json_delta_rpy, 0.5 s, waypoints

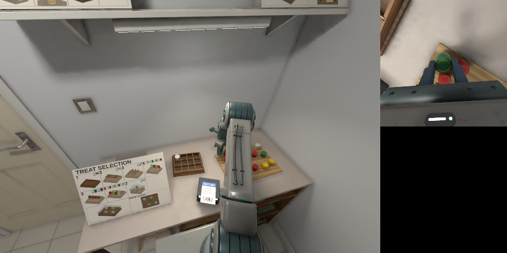R 606 -235 76, 1 -1 -100, 63 -77 1, 34. Base. Head -14 40. Camera 6 129 855, 74 -19 -64, -24 -97 0

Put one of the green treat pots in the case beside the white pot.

{"arm": {"position": {"x": 13.3, "y": 87.1, "z": 33.6}, "rotation": {"roll": 0.1, "pitch": 0.1, "yaw": 0.0}, "grip": 0.22}}
